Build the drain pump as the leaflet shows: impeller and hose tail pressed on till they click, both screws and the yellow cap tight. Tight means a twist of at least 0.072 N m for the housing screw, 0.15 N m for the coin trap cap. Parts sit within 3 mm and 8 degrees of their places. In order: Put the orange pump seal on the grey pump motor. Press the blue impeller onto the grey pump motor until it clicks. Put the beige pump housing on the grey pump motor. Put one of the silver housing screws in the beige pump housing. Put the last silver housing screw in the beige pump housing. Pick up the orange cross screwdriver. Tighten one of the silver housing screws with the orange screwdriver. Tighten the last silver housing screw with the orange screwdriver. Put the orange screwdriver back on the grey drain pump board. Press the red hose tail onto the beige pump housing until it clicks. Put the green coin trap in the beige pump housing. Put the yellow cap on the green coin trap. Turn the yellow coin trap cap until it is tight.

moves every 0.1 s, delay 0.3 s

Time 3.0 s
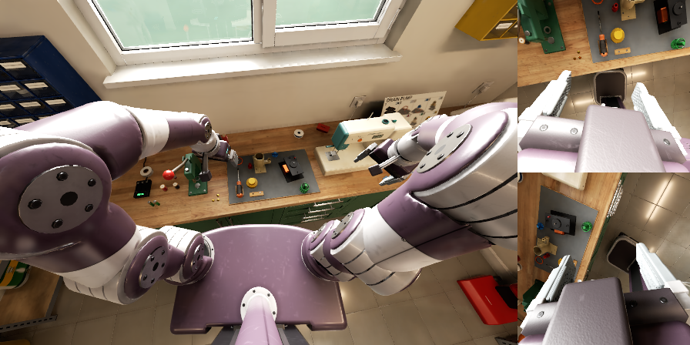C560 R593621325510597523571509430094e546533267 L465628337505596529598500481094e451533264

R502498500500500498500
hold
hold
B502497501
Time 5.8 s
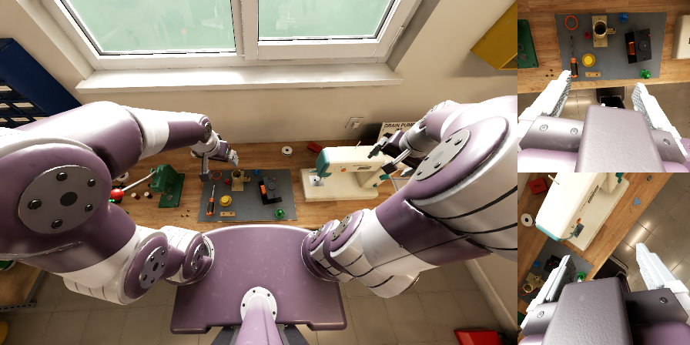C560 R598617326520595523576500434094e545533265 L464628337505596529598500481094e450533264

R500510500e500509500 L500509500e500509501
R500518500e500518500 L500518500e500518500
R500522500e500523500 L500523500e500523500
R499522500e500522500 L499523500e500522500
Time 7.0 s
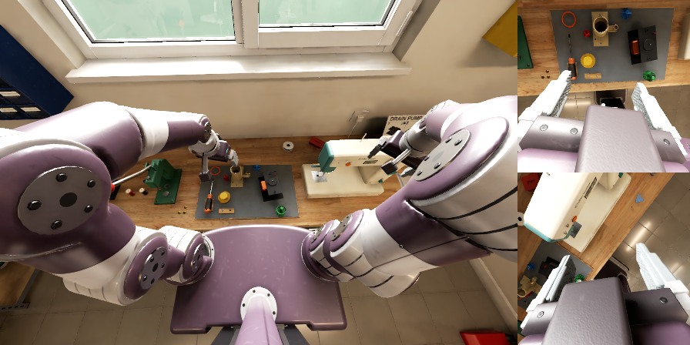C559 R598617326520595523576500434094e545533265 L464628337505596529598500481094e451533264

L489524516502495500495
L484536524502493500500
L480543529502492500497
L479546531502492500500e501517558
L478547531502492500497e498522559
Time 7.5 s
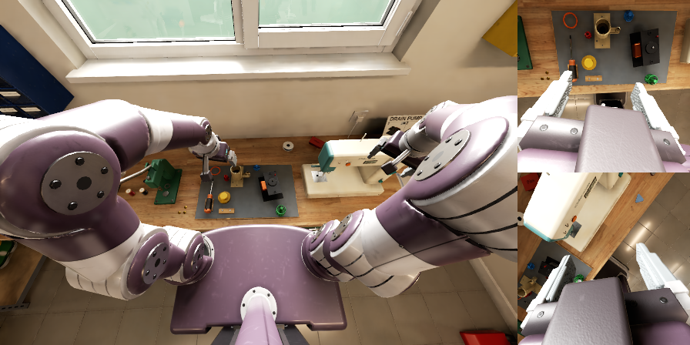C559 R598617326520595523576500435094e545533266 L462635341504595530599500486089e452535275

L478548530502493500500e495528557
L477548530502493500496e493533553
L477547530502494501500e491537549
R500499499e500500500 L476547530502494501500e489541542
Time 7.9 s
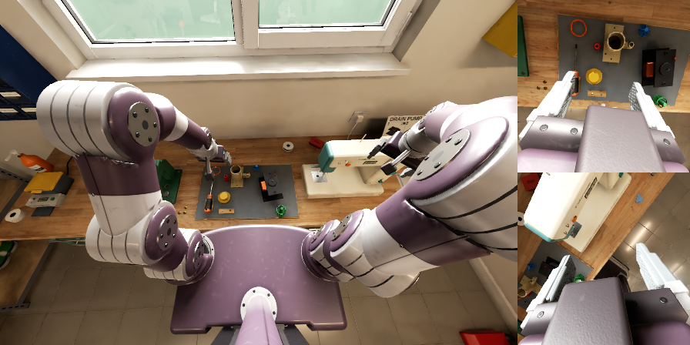C560 R598617326520595523576500435094e546533265 L454655353501595532600500496083e451544298

Re500500501 L477546530502494500500e488546532
Re500499500 L477547530502495500500e488549527
Re500499500 L477547529503495501500e488550524
Re500498500 L478546528503495501503e488550523
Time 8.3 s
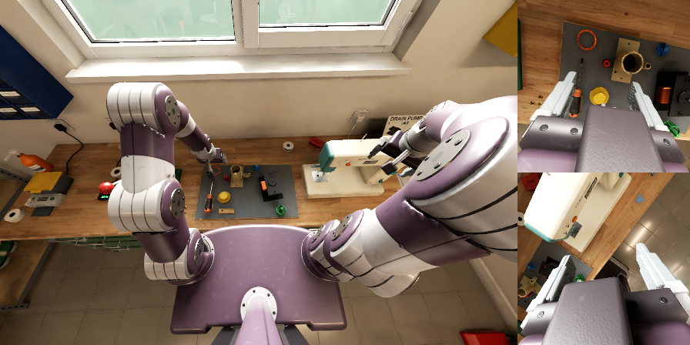C560 R598617326520595523576500435094e546532265 L445674366498595532600500505079e447560316

L479544527503496501500
L480541525502497501495
L484534520502497501500
L488523514
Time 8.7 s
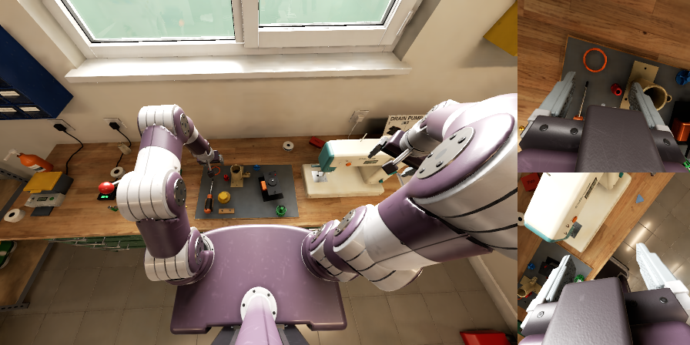C560 R598616326520595523576500435094e546532265 L437694378496594534599500512082e442581327

Re500499500 L493512507e496513508
L497503502501499500500
L499499500501499500500
hold
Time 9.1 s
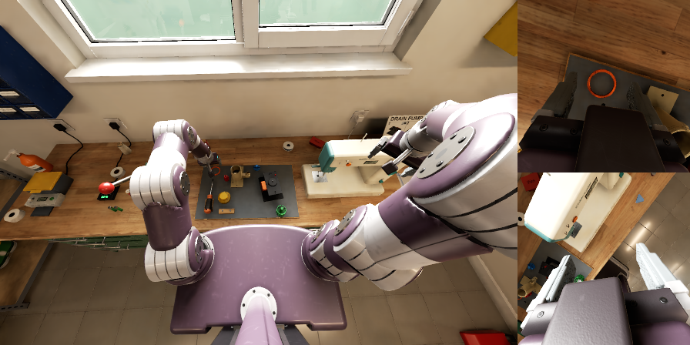C560 R598616326520595523576500435094e546532265 L431707386494593535599500515077e440593331

hold
hold
hold
hold
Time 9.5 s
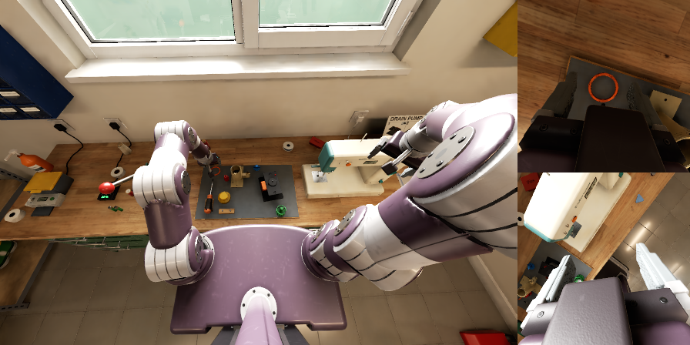C560 R598617326520595523576500434094e546532265 L431708386494593536599500516077e439593332

L500498499
hold
L500498499
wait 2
L503509497500501500500
Re500500501 L505518495e503518498
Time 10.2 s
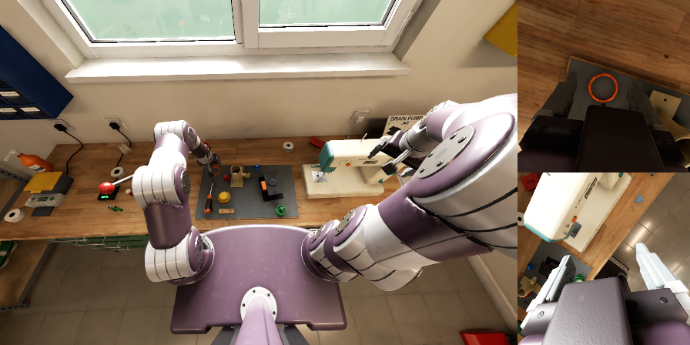C560 R598617326520595523576500434094e546532265 L431707386494593536599500516077e439593332

Re500500501 L504522496e503523496
Re500500501 L501520498e501522497
L500516498
L500512498
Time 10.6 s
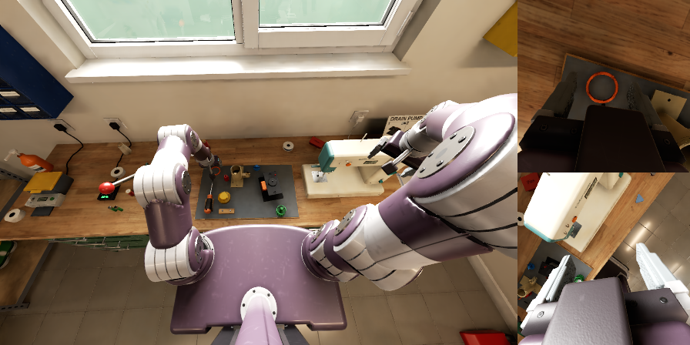C560 R598617326520595523576500434094e546532265 L432713385495593536599500515077e440599331

L500506499
hold
hold
hold
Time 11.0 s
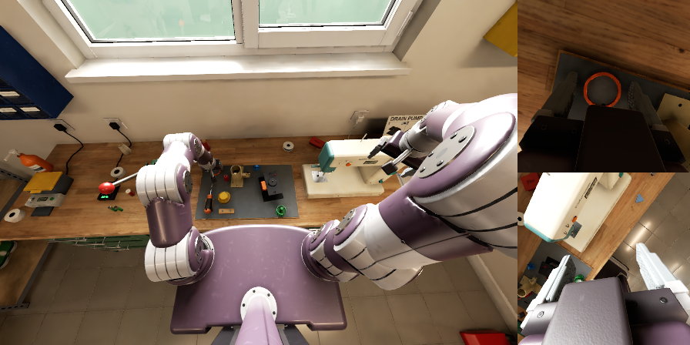C560 R598617326520595523576500434094e546532265 L432719385495593536599500515077e440604331

hold
L500499499500500500478
hold
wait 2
L500496499
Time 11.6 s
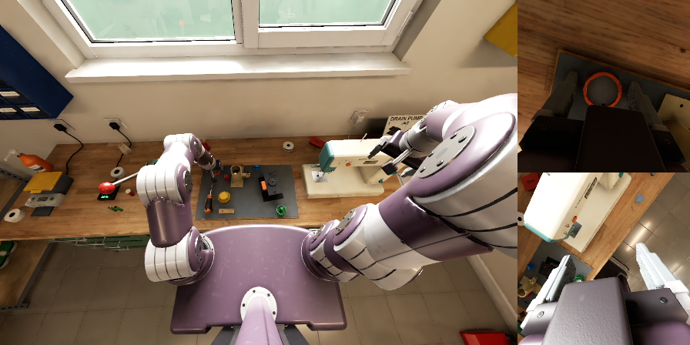C560 R598617326520595523576500434094e546532265 L432719385495593536599500515059e440604331

L503483498500501500500
L507467497500502500500
L513453496500503500500
L521447493500504500500
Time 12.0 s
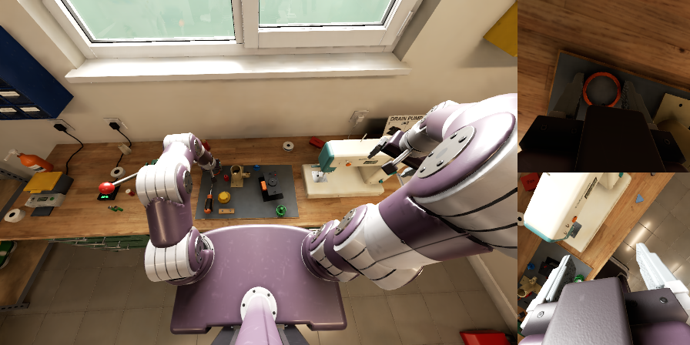C560 R598617326520595523576500434094e546532265 L433716385495593536599500514059e441602330

L534452488500508500500
L547462484499511500500
L556475482499513500500
L561485481499514500500
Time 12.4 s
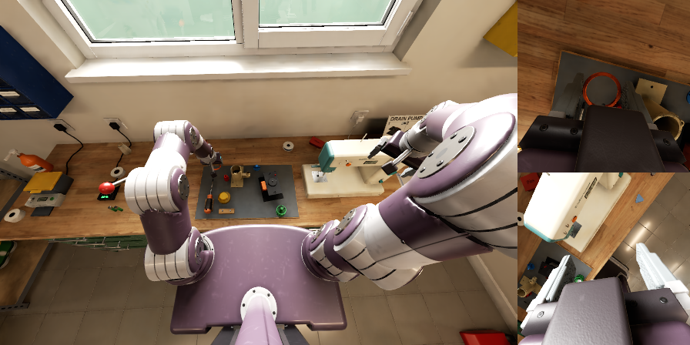C560 R598617326520595523576500434094e546532265 L441697382497593537600500507059e445584325

L564493479500516500500
L566497478500516499500
L566499477500517499500
L566500476500517500500
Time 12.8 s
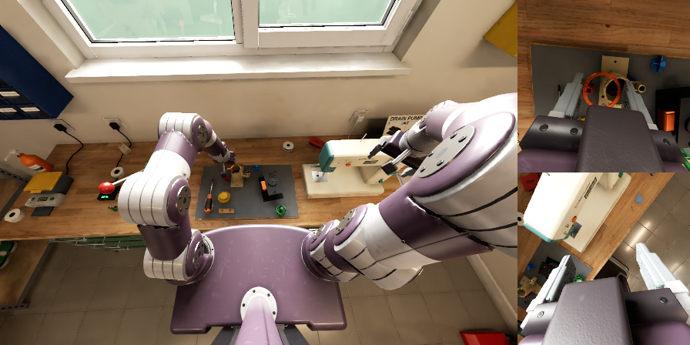C560 R598617326520595523576500434094e546532265 L464689375504593536599501487059e457576319

L567502476500517500500
L567503476500517499500
L564505476500516499500
L559507477500514499500
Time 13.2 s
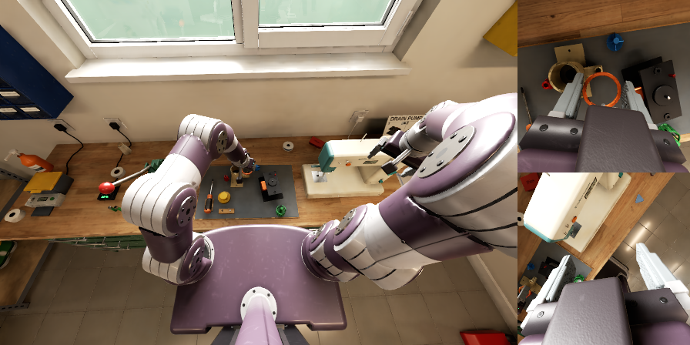C560 R598617326520595523576500434094e546532265 L489689368512593534593501464059e470576315

L548510481500512500500
L535511485500509500500
L519507490
L507502495500502499500
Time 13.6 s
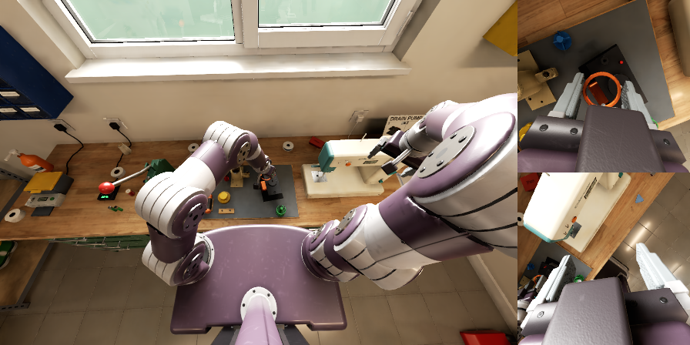C560 R598617326520595523576500434094e545532265 L512692360519593531585501447059e482579312

hold
hold
L497507499
L496513500
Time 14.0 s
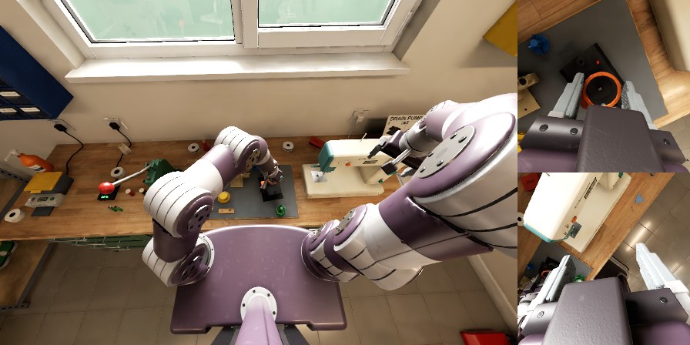C560 R598617326520595523576500434094e545532265 L517694358520593530582500443059e485580312

L497516500
L498513500
L498511499
L499508498
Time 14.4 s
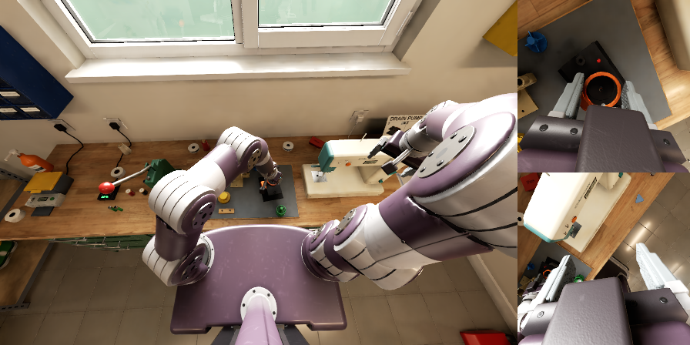C560 R598617326520595523576500434094e545532265 L516699358520593530582500443059e486584314

L499506499
Re500500500 L499505499e503504504
L499503499e502502504
Le502501501
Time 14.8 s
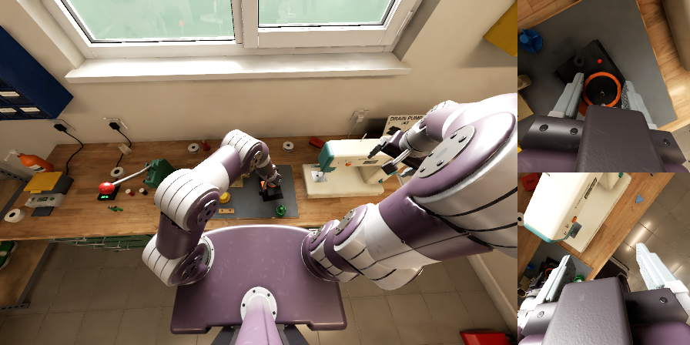C560 R598617326520595523576500434094e545532265 L516703358521593530582500443059e487587315

hold
hold
L499500499500500500514
L499500499500500500509
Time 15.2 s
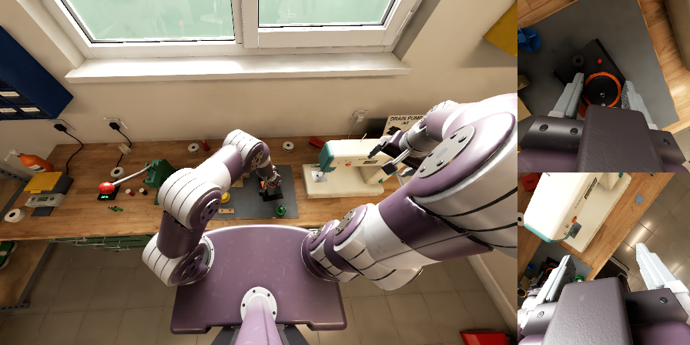C560 R598617326520595523576500434094e545532265 L516704358521593530582500443059e487588316

hold
hold
L499498500
L499488500
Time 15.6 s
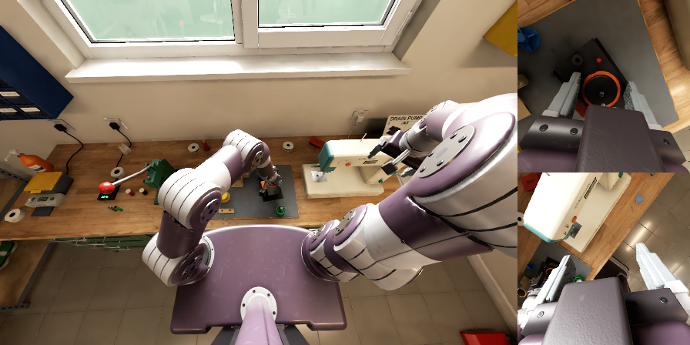C560 R598617326520595523576500434094e545532266 L516704358521593530582500443068e487588316

L499477499
L499474499
L499477498
L499486499
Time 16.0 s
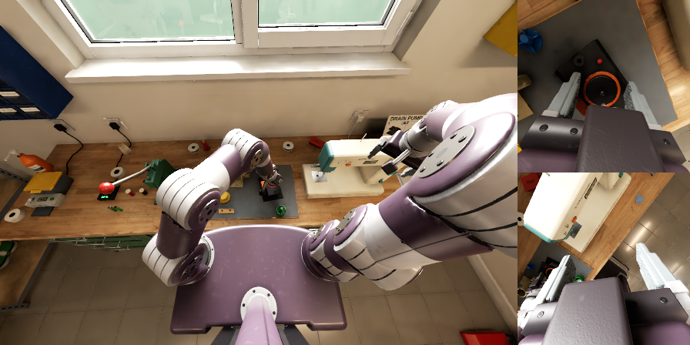C560 R598617326520595523576500434094e545532265 L516700358521593530582500443068e486584315

hold
hold
hold
hold
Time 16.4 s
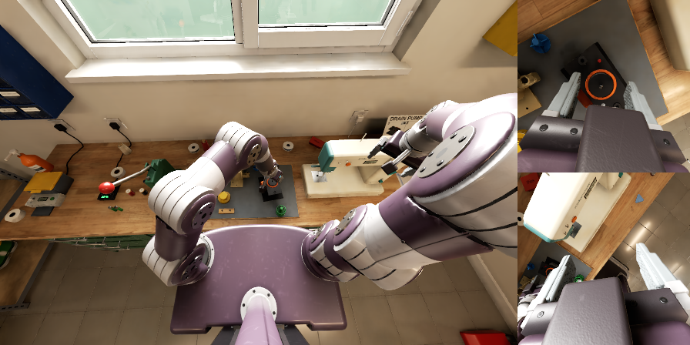C560 R598617326520595523576500434094e545532266 L516693358521593530582500443068e486579314

hold
L498499498
hold
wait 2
L491500509497497502494
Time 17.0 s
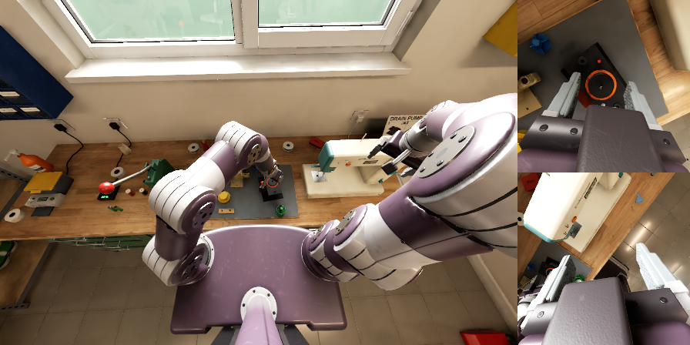C560 R598617326520595523576500434094e545532265 L516694358521593530582500443068e486578314

L483501519494494503484
L477503529492491504500
L474507535491490505492
L472513538492490505500
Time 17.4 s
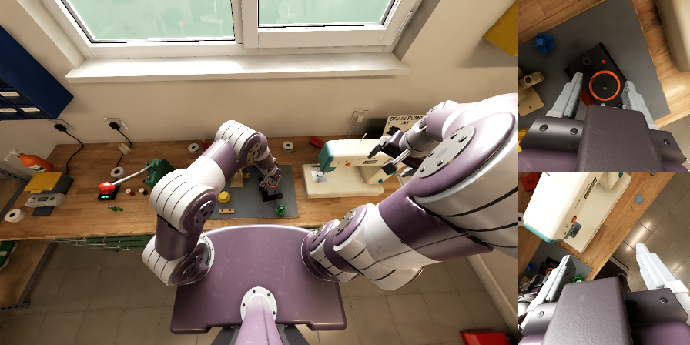C560 R598617326520595523576500434094e545532266 L513694362517595527584500447052e484579317

L472517538493491504494
L474520534493492504500
L477520530493492504500
L482518522491494504500
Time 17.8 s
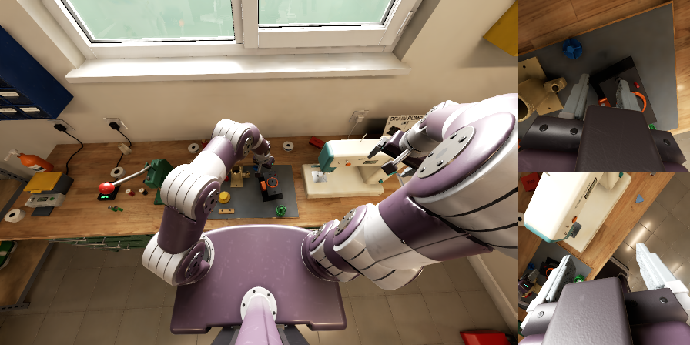C560 R598617326520595523576500435094e545532265 L502699377508598516591500459038e479589327

L486514514489496504500
L492508506493498503500
hold
L499499499
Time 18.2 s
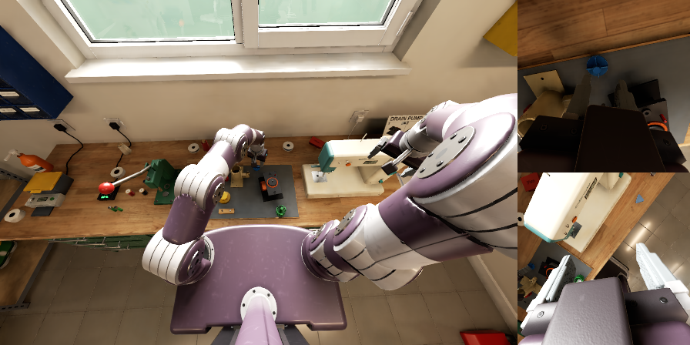C560 R598617326520595523576500435094e545532265 L494707387501600502594500467038e476606334

hold
L499501499500500500500
L498510501
L497520503
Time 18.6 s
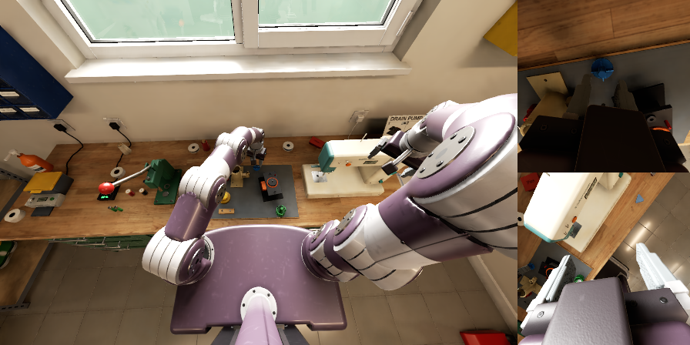C560 R598617326520595523576500434094e545532265 L494708388500600500595500467038e475609335

L497521502
L498515500
L499507499
hold
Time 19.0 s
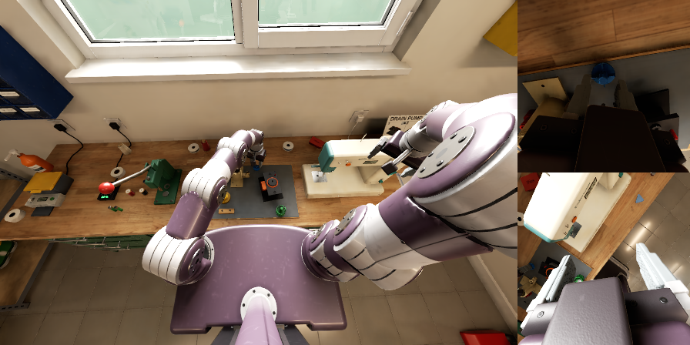C560 R598617326520595523576500434094e545532265 L493714388500600499595500467038e475616335

hold
hold
L499499499500499500462
hold
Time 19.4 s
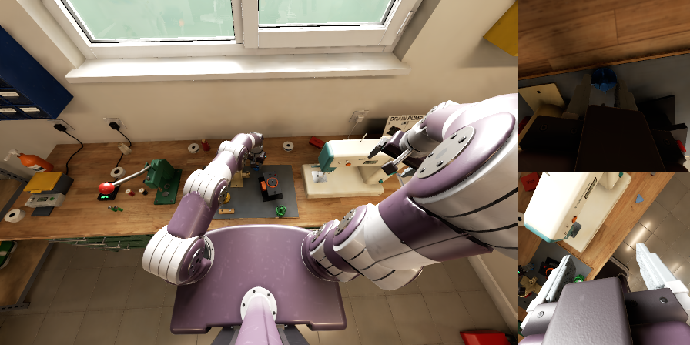C560 R598617326520595523576500434094e545532265 L493716388500600500595500467038e475618335

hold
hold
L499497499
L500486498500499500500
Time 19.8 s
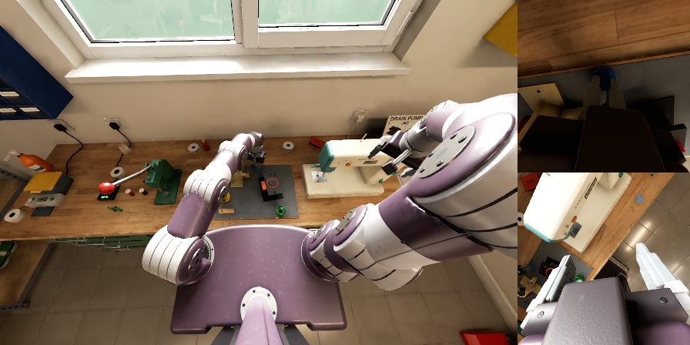C560 R598617326520595523576500434094e545532265 L493716388500600500595500468013e475618335

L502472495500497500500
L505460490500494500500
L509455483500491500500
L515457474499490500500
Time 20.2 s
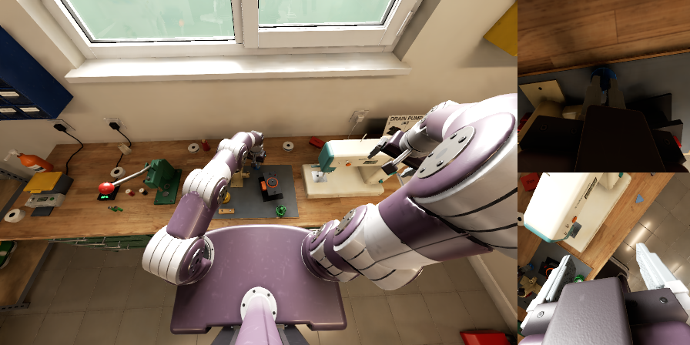C560 R598617326520595523576500434094e546532265 L494711388500600500595500470013e475612335

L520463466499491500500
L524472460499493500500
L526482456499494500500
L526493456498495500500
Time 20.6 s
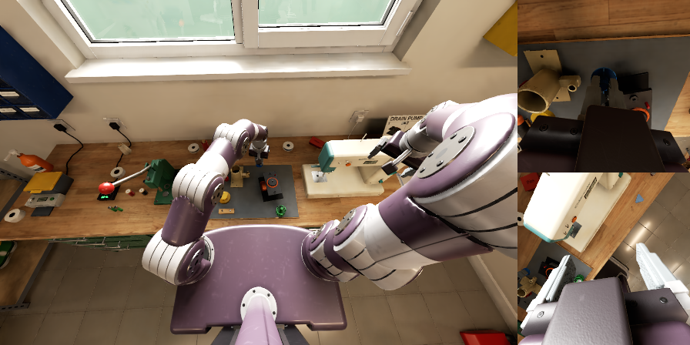C560 R598617326520595523576500434094e546532265 L500694379500600501598500482013e479592329

L524501460498496500500
L519505468499497500500
L514506476
L507504486500499499500
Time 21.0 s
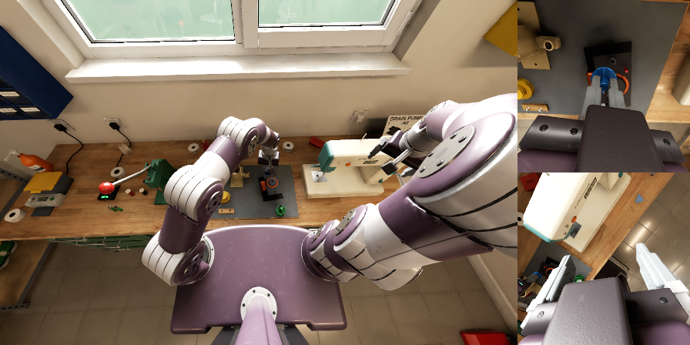C560 R598617326520595523576500434094e545532265 L510690362499600500599501490013e486582321

hold
hold
hold
L499504498
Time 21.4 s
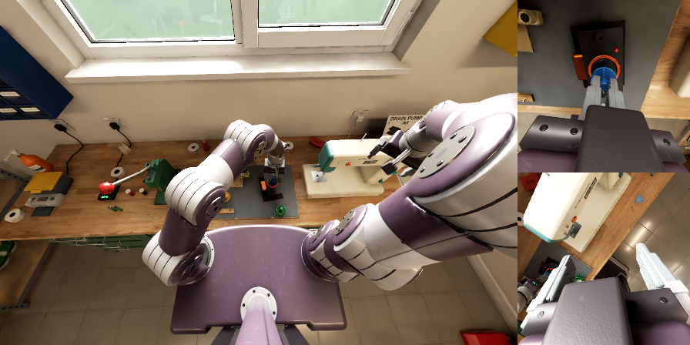C560 R598617326520595523576500434094e545532265 L514692356500600500600500492013e489582318

L499508498
L499509498
L499507499500500500500
L499507499
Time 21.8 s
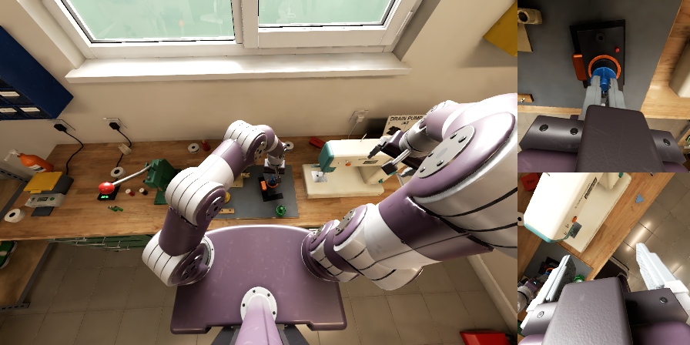C560 R598617326520595523576500434094e545532265 L514694356500600500600500492013e489583319

L499507499
L499507499
L499506499
hold
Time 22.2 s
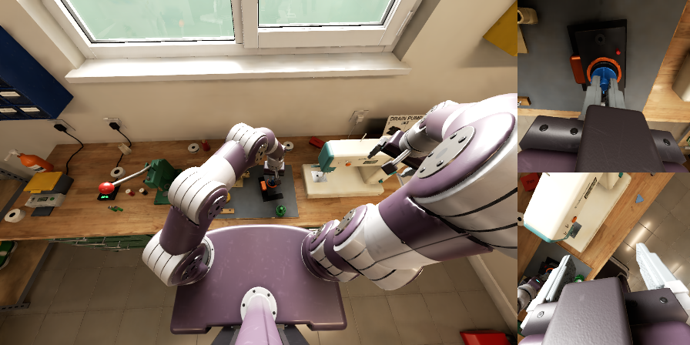C560 R598617326520595523576500434094e545532265 L514698356500600500600500492013e490586320

hold
hold
L499500499
L499498499
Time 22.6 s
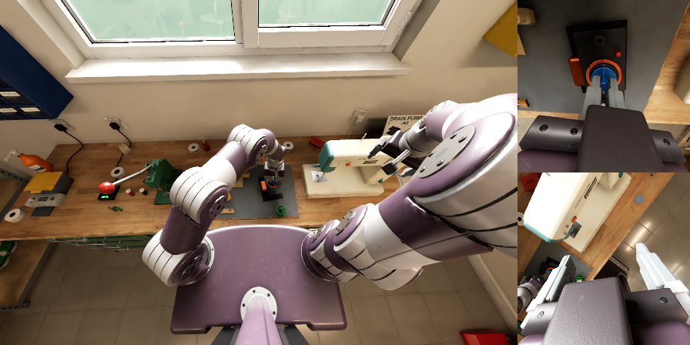C560 R598617326520595523576500434094e546532266 L514699356500600500600500492013e490587320

hold
hold
hold
L499498499500500500521
hold
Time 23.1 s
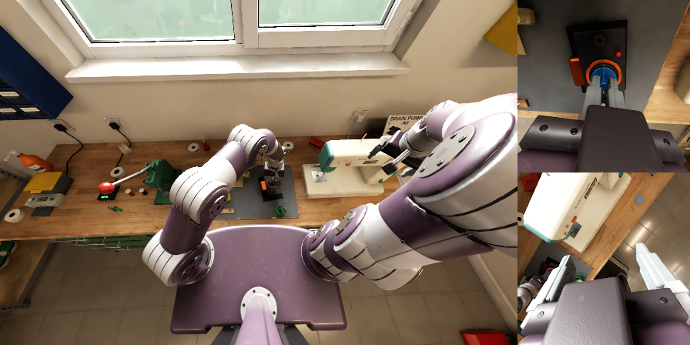C560 R598617326520595523576500434094e545532265 L514699356500600500600500492013e490587320

hold
hold
L499494499
L499486499
L499481499
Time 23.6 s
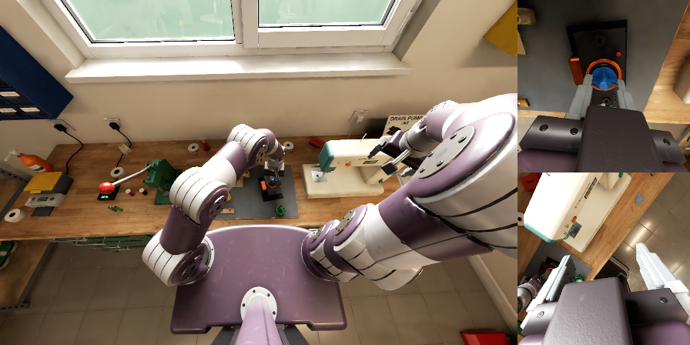C560 R598617326520595523576500434094e545532265 L514698356500600500600500492034e490587320

L499480499
L499486498
L499493499
hold
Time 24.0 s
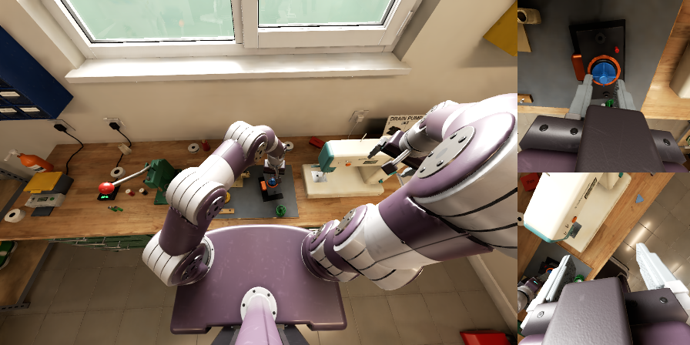C560 R598617326520595523576500434094e545532265 L514692356500600500600500492034e489582318

hold
hold
L489499505508490494507
L479499511516480488516
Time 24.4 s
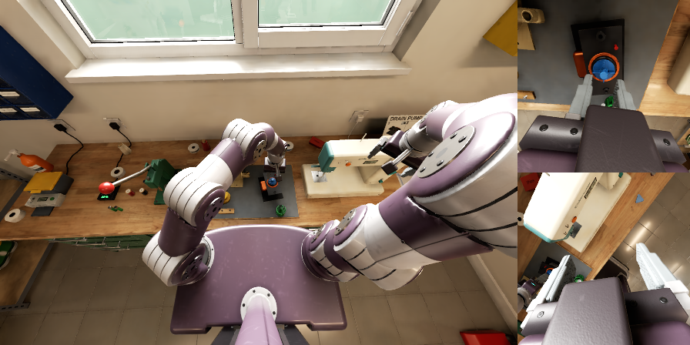C560 R598617326520595523576500434094e545532265 L514690356500600500600500492034e488581318

L471499514518474486500
L468499514515472487511
L463500515508470489500
L460501515502468492510
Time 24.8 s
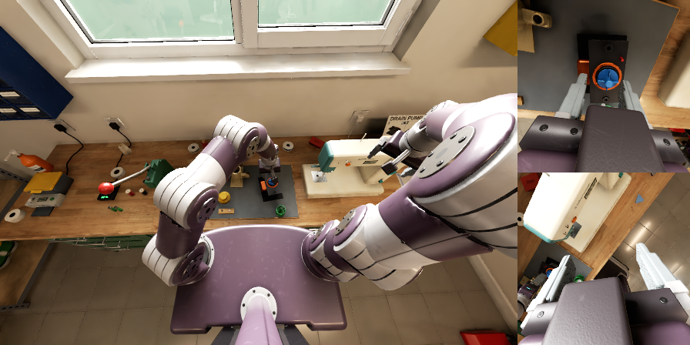C560 R598617326519595523576500434094e545532265 L508690360511598518598487514050e482576316

L458502515498466493500
L457502514497466493507
L456501514497466493500e477501509
L456501513496467494500e477502509
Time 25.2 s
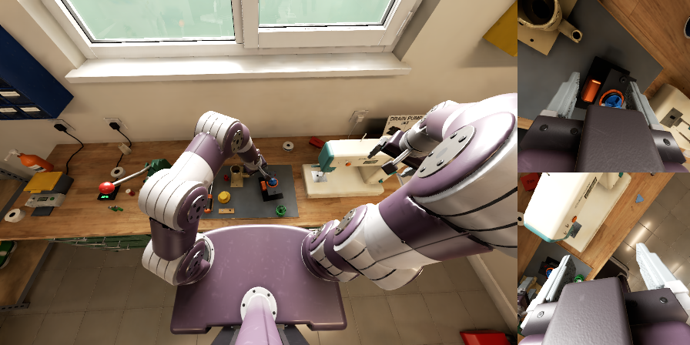C560 R598617326519595523576500435094e546532265 L493691366512595529579473555071e473575319

L458502510490468497500e479504512
L463502507483471500500e483508516
L468502505479475502500e486512518
L474501503479479502500e488516518
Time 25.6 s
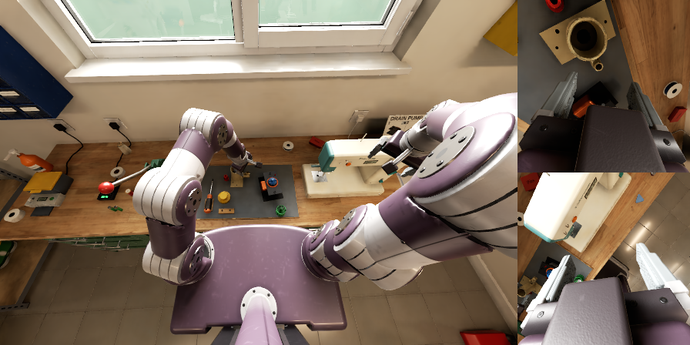C560 R598616326520595523576500435094e546532265 L476691372507596526543474587078e464575323

L484500501486488502500e493512512
Le498505505
L499499498500499501500
hold
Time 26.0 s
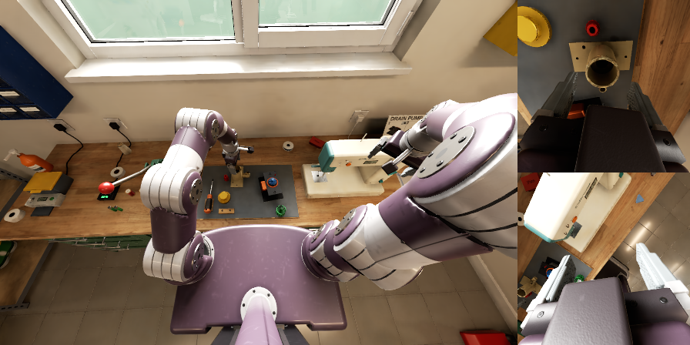C560 R598616326520595523576500435094e546532265 L465692373501600500515500599078e459581329

hold
hold
hold
L499499500
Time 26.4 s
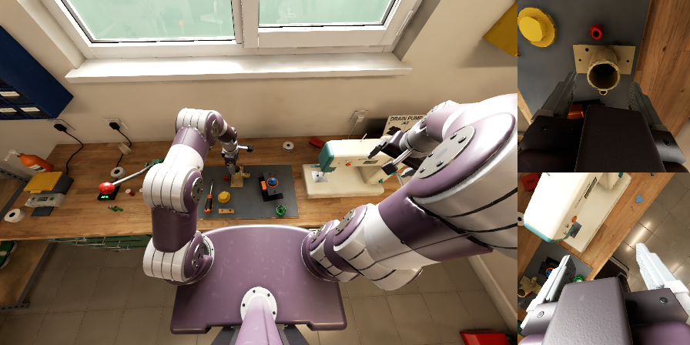C560 R598617326520595523576500434094e545532265 L465692373500600500514500599078e459581330

L500499500
hold
hold
L499500499
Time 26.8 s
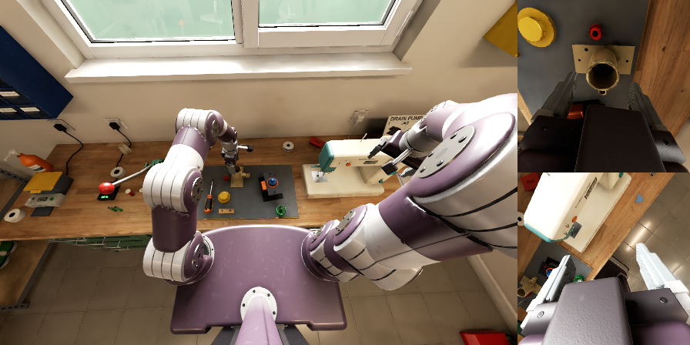C560 R598617326520595523576500434094e546532265 L465693373500600500514500599078e459581329

hold
L499505498
L500514497500501500500
L501521496
L500522498
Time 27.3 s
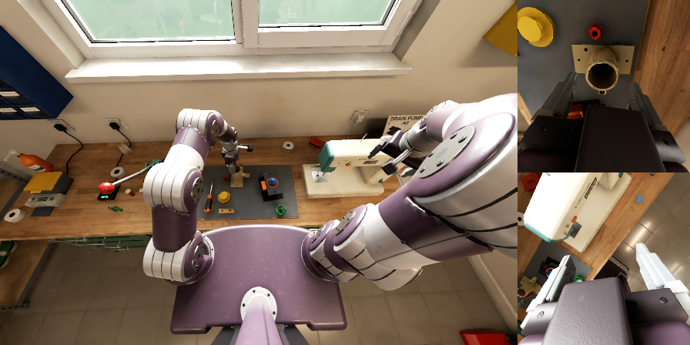C560 R598617326520595523576500434094e546532265 L465693373500600500514500599078e459582330

L500519499
L499514499
L500508499
L499503499
